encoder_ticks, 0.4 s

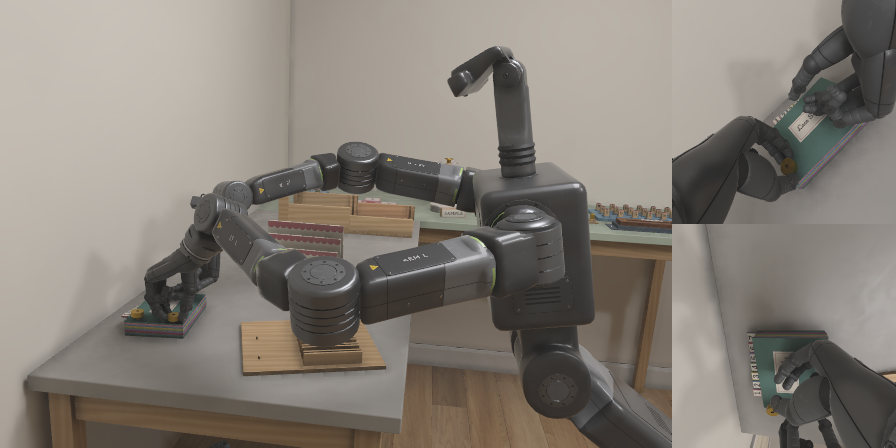R joints 110 4 -113 51 -58 46 -18, 720 74 67, 54 78 -32, -19 -26 -95, 13, tips 15 33 124, 23 61 125, 6 61 125, -10 40 66, -21 39 60. L joints 90 33 -71 82 55 -72 41, 667 155 45, 0 0 -100, -99 12 0, 18, tips 15 -30 125, 24 -64 125, 6 -63 126, -10 -40 66, -21 -39 59. Torso joints 166. Base. Camera 213 1142 477, 15 -96 -23, -99 -17 4
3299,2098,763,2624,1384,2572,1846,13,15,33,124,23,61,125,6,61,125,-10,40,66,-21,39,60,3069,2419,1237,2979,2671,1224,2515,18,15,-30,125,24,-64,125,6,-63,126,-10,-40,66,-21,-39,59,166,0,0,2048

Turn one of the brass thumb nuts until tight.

3286,2106,760,2635,1377,2548,1842,21,15,32,124,23,61,125,7,77,127,-10,40,65,-21,39,59,3055,2432,1281,2902,2872,1306,2109,0,20,-71,104,21,-45,118,5,-43,116,-10,-40,63,-21,-39,56,165,0,0,2048
